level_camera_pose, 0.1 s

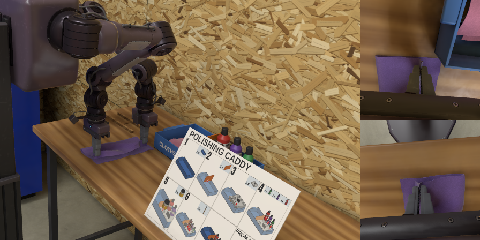R -238 816 1563, 3 100 -4, -63 5 77, 2. L -74 816 1697, 3 100 -3, 64 -4 -77, 2. Base. Camera 846, 3 39 92, 100 -8 0
R441704641503600496437505577002 L481704674503600497564496423002 B500500500

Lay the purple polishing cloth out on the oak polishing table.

R441705640503600496437505577001 L482705674503600497563496423001
